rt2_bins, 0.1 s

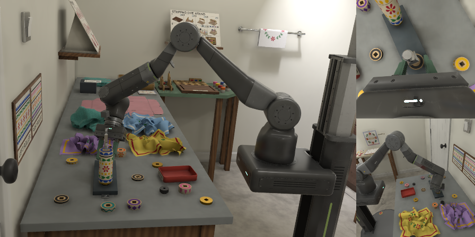R 688 -33 49, 12 53 -84, 97 -22 0, 43. Base. Camera 530 1231 592, -8 -96 -28, -100 6 8

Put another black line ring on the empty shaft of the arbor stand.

0 128 128 128 128 128 128 112 128 128 128
